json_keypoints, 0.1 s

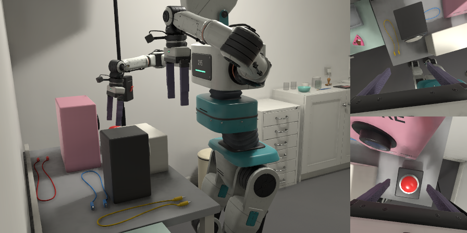R 458 -353 136, 13 3 -99, 18 -98 -1, 128. L 312 204 323, 0 0 -100, 0 -100 0, 128. Base. Camera 647 1246 520, -29 -93 -23, -95 30 -3
{"right": {"points": [442.5, -357.1, 255.0, 444.9, -280.3, 136.8, 471.7, -425.8, 135.5]}, "left": {"points": [311.9, 204.6, 443.5, 312.1, 130.3, 323.7, 311.7, 278.3, 323.3]}, "base": [0.0, 0.0, 0.000]}

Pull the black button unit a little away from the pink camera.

{"right": {"points": [442.1, -358.8, 251.0, 444.8, -282.5, 132.5, 471.8, -428.0, 131.9]}, "left": {"points": [311.9, 204.7, 443.5, 312.2, 130.5, 323.6, 311.9, 278.5, 323.4]}, "base": [-0.2, -0.1, 0.000]}
